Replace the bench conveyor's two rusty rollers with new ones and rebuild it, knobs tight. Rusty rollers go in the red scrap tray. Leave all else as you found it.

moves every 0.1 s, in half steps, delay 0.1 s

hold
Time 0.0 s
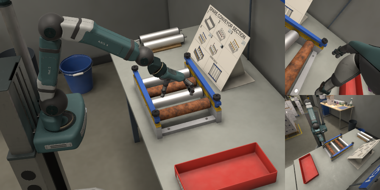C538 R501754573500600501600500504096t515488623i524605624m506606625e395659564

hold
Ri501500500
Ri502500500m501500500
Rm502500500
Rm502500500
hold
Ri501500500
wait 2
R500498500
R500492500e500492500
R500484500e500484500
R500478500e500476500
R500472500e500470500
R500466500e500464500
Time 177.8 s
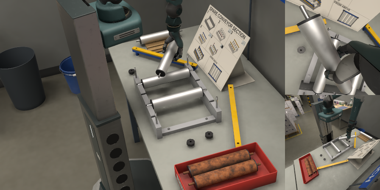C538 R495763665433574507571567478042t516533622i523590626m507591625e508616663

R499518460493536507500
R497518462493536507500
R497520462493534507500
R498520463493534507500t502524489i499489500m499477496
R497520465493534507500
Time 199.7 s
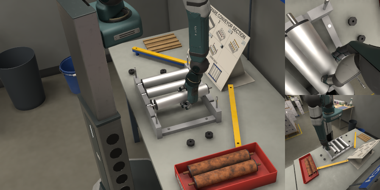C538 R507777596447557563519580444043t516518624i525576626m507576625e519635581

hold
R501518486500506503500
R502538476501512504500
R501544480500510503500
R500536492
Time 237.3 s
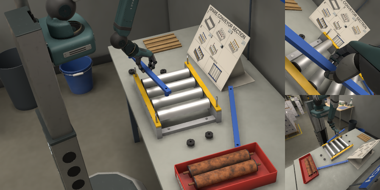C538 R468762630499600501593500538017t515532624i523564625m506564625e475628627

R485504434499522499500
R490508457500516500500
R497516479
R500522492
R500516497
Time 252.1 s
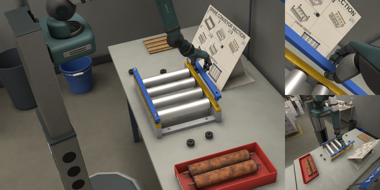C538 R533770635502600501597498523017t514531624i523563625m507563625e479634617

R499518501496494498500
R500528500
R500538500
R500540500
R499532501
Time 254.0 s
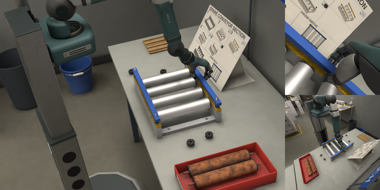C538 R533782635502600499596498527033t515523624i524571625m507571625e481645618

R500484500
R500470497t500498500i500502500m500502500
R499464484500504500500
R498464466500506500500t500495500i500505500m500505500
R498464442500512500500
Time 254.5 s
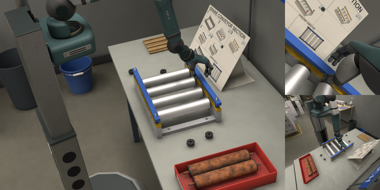C538 R533775633503600499597498525036t515521624i524573625m507573625e481638616

R497468423501516501500t501494500i500506500m500506500
R496472408500520503500t501495500m500505500
R498476401500520503500t500494500i500505500m500505500
R498482404499520501500
R497488412500518500500m500502500
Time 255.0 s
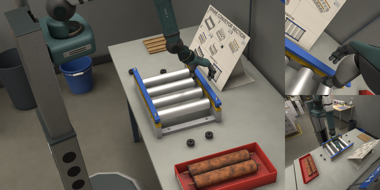C538 R532768610501600499600499509052t515514624i524580625m507580625e481630601

R498494431500514500500
R499498449499510501500i500501500m500501500
R499502455499508501500
R499506452500510500500t500499500m500501500
R499516438500514500500
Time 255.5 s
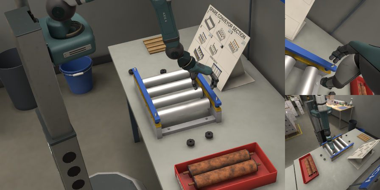C538 R532767594501600499600499497055t515512624i524582625m507582625e480629592

R500528424500516500500i500501500
R497544418500518500500
R496558416500518500500
R496570422500516500500
R497574429500514500500
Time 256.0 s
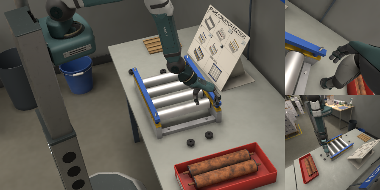C538 R532778574500600499598500481056t515511624i524583625m507582625e482642579

R498572436500512500500
R498566445500510500500
R497550459499508499500
R498532472499506499500
R499516484
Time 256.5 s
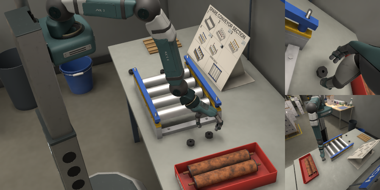C538 R531795560500600499596500472056t515511624i524583625m507582625e481658572

R497506494
hold
R500498500
hold
hold
R503506506
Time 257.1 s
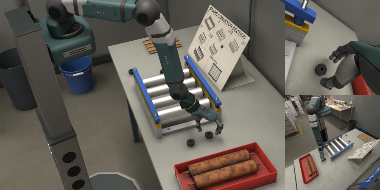C538 R531796559500600499596500471056t515511624i524583625m507582625e480659571

R505516509501500501500t500502500i500499500
R505524509t501507500i500497500m500497500
R503530509501500499500t500504500i500496500m500496500
R501528504t501506500
R499522501t500500501
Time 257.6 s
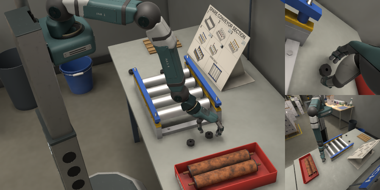C538 R532802561500600500596500471049t515516624i524580625m507580625e480665573

R500512500t500507500i500497500m500497500
Rt500498500i500499500m500499500
hold
Rt500504500i500495500m500494500
Rt500511500i500488500m500488500
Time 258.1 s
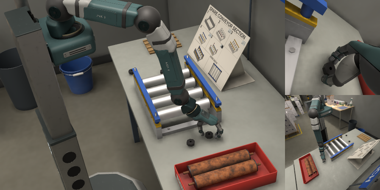C538 R532804561500600500596500471046t515517624i524578625m507577625e480667573

Rm500488500
Rt500510500i500489500m500490500
Rt500504499i500501500m500499499
Rt501513496i499498498m499496497
Rt502521494i498495498m499493496
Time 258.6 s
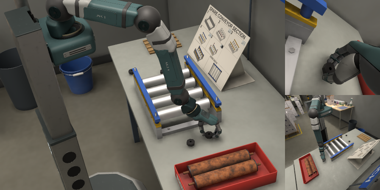C538 R532804561500600500596500471030t515524625i524568626m507569626e480667573

Rt501519494i499492497
R500498500t501519495i499489498m500488497
R500488500
R500476500m500488496
R500472500m500489496
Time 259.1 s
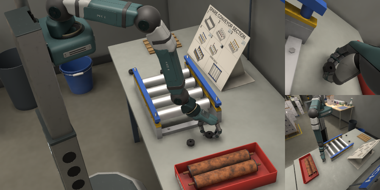C538 R532803561500600500596500471027t516526624i524568625m506568626e480664573

R500474500
R500484500
R500494500
hold
hold
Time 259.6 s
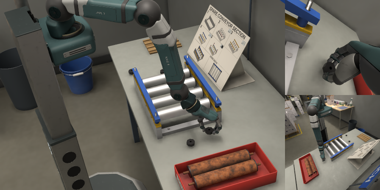C538 R532798561500600500596500471027t516526624i524568625m506568625e481661572

R501486504
R504470507500498500500
R507450513500496500500
R509434519500496500500
R513420526500494500500
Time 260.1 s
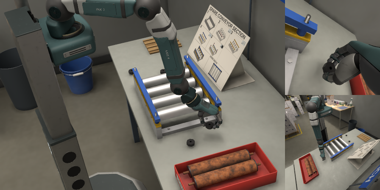C538 R533788564501600500596499473027t516526624i524568625m506568625e481651574

R513414532500492503500
R516422535500492503500
R518434537500492500500
R517458536500494500500
R514478533501494501500
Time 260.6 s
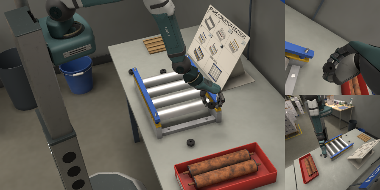C538 R538769573500600500598500480027t516526624i524568625m506568625e480633580

R514492533501494501500
R518498537500492500500
R521502549500490500500
R525502556500488500500
R521502549500490500500
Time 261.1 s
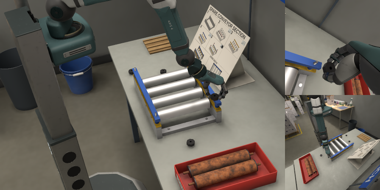C538 R543768584500600500599500489027t516526624i524568625m506568625e481634587

R516502535500492500500
R509502519
hold
R500498503501500499500
hold
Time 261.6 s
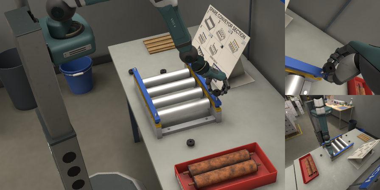C538 R545769589500600500600500492027t516526624i524568625m506568625e482635590

hold
R500508500
R500516500
R500518500
R500514500
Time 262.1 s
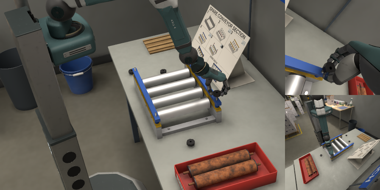C538 R545771589500600500600500492027t516526624i524568625m506568625e482637590

R500508500
hold
hold
hold
R500506500
R500510500t500515496i499493498m500492497
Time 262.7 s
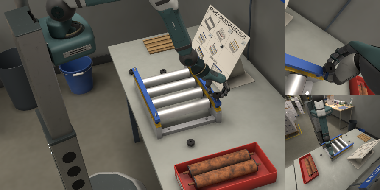C538 R545773589500600500600500492027t516526624i524568625m506568625e483639590

R500508500t500505499i499498499m500497499
Rt500499500i500501500m500501500
Rt500497500i500503500m500503500
Rt500496500i500505500m500505500
Rt500491500i500510500m500510500
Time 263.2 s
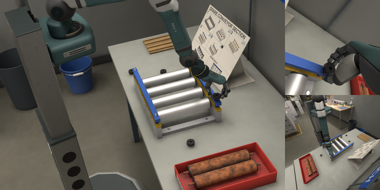C538 R545774589500600500600500492034t515522624i524571625m506571625e483640590

Rt500493500i500507500m500507500
hold
Rt500499500
hold
R504500502t500495500i500505500m500505500
R525500509500498500500
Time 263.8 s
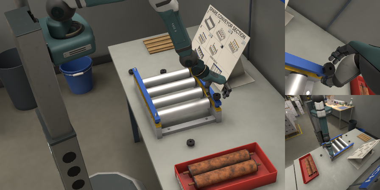C538 R545774589500600500600500492049t515515624i524578625m506579626e483640590

R545500519500496500500
R545500516500496500500
R536500510
R533500500t499509500
R533500488t497511500
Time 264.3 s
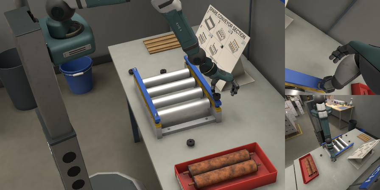C538 R555774592499600500600501494065t520502624i524582625m506583625e484644592

R525500477499502499500t494513500
R514500471499504499500t490512500
R500502467499504499500t485508500
R486502470500504500500t486501500
R475502482t490497500
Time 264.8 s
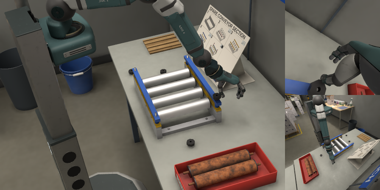C538 R557774585500600500599500490048t514520624i524582625m506583625e484646588

R472502493500502500500t495494500
R472500502500500500500t502493500
R471502510t505491500
R478502520500496500500t507490500
R488500528500494500500t509492501
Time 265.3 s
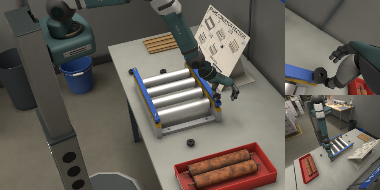C538 R551774586500600500600500491056t507512623i524582625m506583625e483642589

R500500533500494500500t511495501
R512500530500496500500t511500501
R522500521500498500500t509504501
R529500511500498500500t506507500
R533500500t503509500
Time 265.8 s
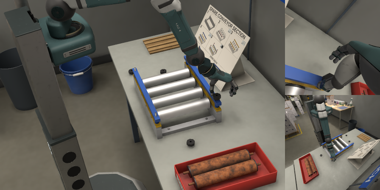C538 R553774592500600500600500495065t520502624i524582625m506583625e484644592

R529498490501502499500t500511500
R522498480501504499500t497510500
R514500471500504500500t495509500
R501502466500504500500t493505500
R487502468500506500500t491500501
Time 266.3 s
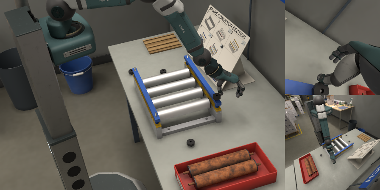C538 R558774587500600500600500491049t525518624i524582625m506583625e484646589

R477502481t489496501
R469502490t488492501
R466504502t490488500
R468504513500498500500t495485500
R477502522500496500500t500485500
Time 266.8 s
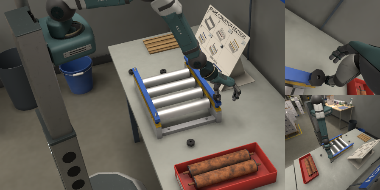C538 R552774585500600500599500490052t507516624i524582625m506583625e483643588

R486502526500496500500t505488500
R494502520t508493501
Rt509497501
Rt509501501
Rt506504500
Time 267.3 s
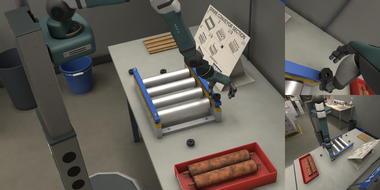C538 R550775589500600500600500492065t514503624i524582625m506583625e483642590

Rt504505500
R501498501t503506500
R508498512500498500500t502507500
R515500522500496500500t501508500
R523500519500496500500t501509500
R529500511t501511500
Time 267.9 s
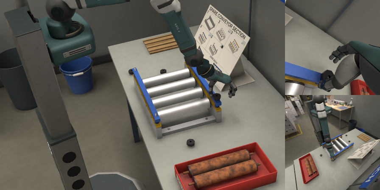C538 R551775591500600500600500494063t517504624i524582625m506583625e484643592

R533500500t499512500
R530500488t496513500
R522500477499502499500t493511500
R511500471500504500500t490507500
R497502470500504500500t490501500
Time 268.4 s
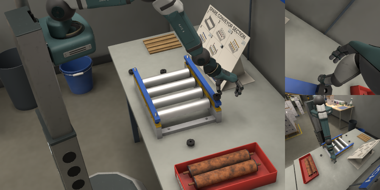C538 R558774589500600500600500493049t521519624i524582625m506583625e484646590

R488502473500504500500t492497500
R479500481500504500500t495494500
R474500489t497492500
R469502499t500490500
R471502510t502491500
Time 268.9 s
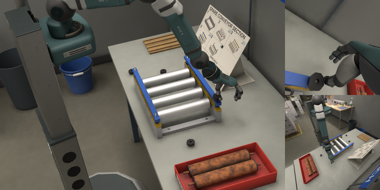C538 R554774584500600500599500489050t510517624i524582625m506583625e483644588

R479502522500496500500t504491501
R488500528500494500500t507492501
R500500533500494500500t510495501
R512500530t511499501
R523500522501498499500t510504501
